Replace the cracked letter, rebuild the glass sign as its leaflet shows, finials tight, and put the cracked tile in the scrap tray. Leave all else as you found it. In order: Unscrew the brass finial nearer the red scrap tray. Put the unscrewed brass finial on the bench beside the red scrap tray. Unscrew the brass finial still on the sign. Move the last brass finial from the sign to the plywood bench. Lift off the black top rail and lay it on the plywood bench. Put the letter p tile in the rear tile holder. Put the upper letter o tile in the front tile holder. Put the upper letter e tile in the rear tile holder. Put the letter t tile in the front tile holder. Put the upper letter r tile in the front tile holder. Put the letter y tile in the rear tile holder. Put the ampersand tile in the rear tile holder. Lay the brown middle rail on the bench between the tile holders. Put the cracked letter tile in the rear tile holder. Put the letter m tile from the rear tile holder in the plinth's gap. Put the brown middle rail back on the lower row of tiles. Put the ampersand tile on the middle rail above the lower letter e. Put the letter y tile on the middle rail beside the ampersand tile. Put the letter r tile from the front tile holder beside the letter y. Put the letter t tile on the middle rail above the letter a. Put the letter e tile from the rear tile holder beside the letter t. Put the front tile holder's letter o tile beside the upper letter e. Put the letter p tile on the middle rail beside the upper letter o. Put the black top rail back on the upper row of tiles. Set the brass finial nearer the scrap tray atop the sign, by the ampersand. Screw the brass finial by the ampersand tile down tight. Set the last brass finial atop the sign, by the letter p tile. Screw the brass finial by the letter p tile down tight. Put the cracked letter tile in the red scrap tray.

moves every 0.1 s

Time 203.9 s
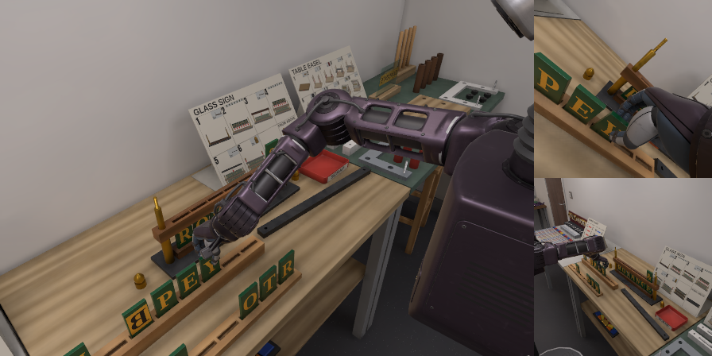C536 R466657396498600502428497569027t513519605i520559605m506559605r492535550l482534545e532580413

Rr500500504
Rr500500503
Rr500500502l500500501
Rr500500502l500500501
R500497499l500500501
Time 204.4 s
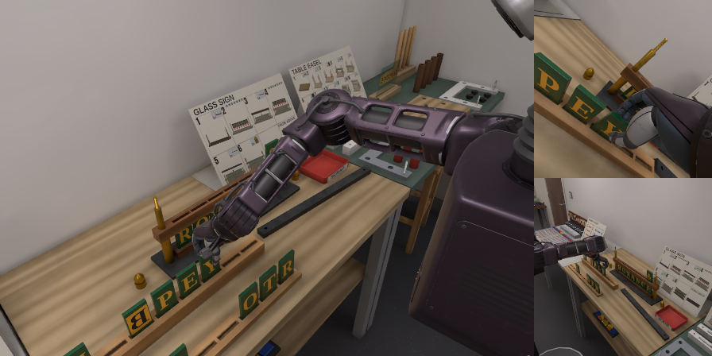C536 R466657396498600502428497569028t513519605i520560605m506560605r492534554l482534548e532580413

R501488500r500500501l500500501
R502478504l500500501
R508475519r500499501
R515476534e523478523
